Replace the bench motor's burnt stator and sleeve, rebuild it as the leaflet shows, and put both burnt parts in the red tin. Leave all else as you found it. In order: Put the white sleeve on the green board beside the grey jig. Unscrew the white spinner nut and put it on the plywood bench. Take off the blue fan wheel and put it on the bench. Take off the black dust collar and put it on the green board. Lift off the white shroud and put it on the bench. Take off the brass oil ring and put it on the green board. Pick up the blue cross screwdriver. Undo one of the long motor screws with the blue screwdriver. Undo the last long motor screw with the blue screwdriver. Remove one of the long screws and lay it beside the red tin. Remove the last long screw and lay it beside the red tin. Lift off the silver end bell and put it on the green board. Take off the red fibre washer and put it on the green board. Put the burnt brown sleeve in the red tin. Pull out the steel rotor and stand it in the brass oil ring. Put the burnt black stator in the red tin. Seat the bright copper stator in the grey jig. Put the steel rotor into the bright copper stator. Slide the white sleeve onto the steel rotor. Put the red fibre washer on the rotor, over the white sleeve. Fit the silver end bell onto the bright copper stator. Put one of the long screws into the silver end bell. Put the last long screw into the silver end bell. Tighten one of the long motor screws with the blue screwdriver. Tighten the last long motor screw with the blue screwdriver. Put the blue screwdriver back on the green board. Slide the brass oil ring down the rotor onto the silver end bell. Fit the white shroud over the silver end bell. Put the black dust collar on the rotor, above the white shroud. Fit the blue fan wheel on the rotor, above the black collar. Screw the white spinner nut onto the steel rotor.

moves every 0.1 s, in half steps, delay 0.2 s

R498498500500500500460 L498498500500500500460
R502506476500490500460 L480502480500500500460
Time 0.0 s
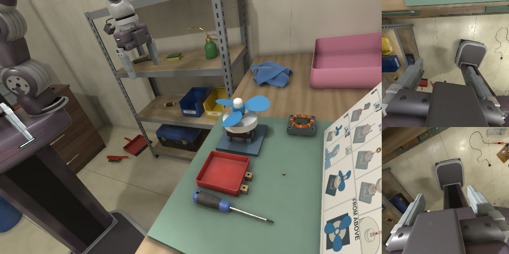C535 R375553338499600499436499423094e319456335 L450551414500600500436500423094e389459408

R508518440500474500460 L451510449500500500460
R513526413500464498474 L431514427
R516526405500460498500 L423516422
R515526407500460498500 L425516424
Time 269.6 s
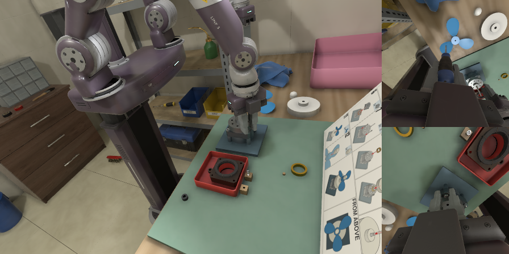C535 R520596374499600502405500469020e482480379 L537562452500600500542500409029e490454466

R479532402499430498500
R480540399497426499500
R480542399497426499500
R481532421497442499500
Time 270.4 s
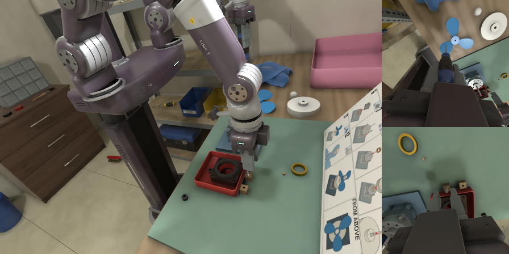C535 R514605344500600501454501411024e481488360 L537562452500600500542500409029e490454466

hold
R499524498
R499546498
R499544498499500498500
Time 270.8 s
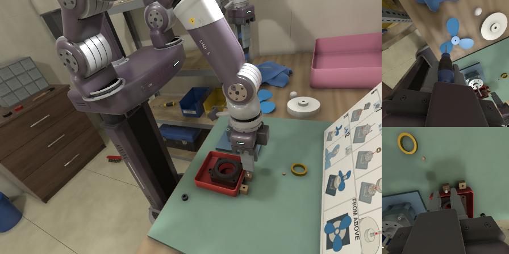C535 R514605344500600500454500411024e482489360 L537562452500600500542500409029e490454466

R497526499
R498510501
R497504502
hold
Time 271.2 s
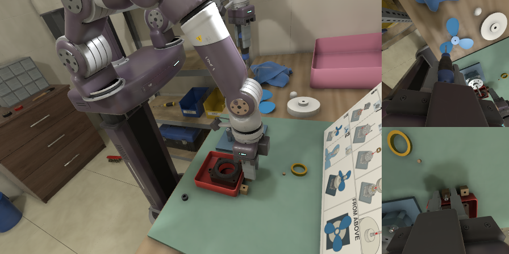C535 R514613344500600500454500411024e484494359 L537562452500600500542500409029e490454466

hold
R500498500500500500476
hold
R498498501
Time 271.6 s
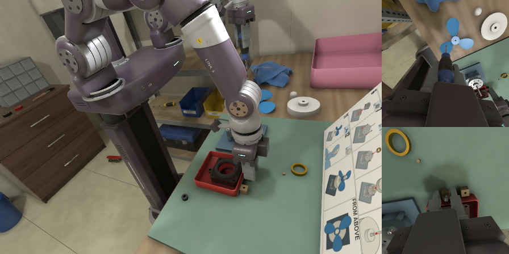C535 R514614344500600500454500411024e484495359 L537562452500600500542500409029e490454466

hold
hold
hold
R498472501
R498448501
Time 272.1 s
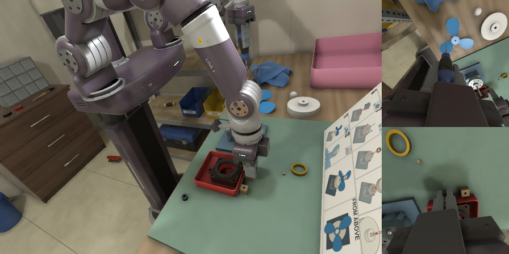C535 R514614344500600500454500411008e484495359 L537562452500600500542500409029e490454466

R498434501
R498436504500496500500
R498436524501470502500
R496436550501440502500
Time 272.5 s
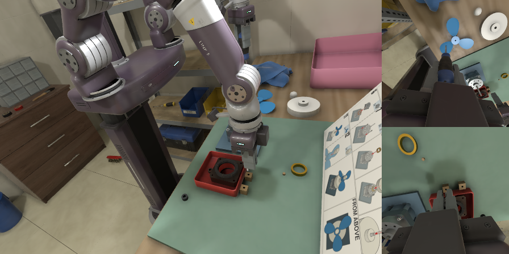C535 R514603344501600500454500411008e481488360 L536562452500600500542500409029e490454466

R495442569500420500500
R496448578500410500500
R495452581501406502500
R495452581501406502500
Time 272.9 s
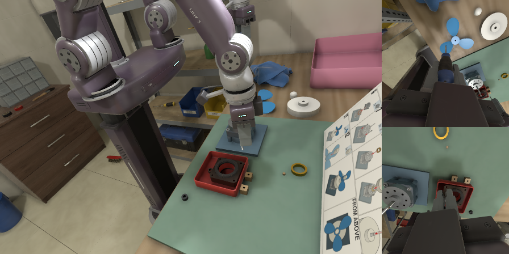C535 R513591355501600499497500400008e477477367 L537562452500600500542500409029e490454466

R495452581502404499500
R495452581502404499500
R495452581501404502500
R493454582501404502500
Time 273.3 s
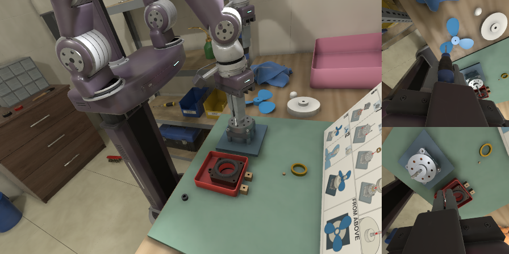C535 R513581371501600500561499421008e473469378 L537562452500600500542500409029e490454466

R493462582501404502500
R494476579502408499500
R496516566502420499500
R497558555502434499500
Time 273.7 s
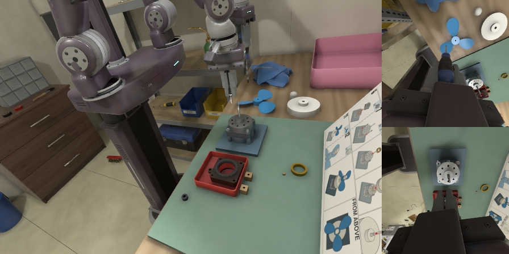C535 R512573388500600499598500478008e468463387 L537562452500600500542500409029e490454466

R498588545502446499500
R497594536502458499500
R497562520501476497500
R495524507501490497500
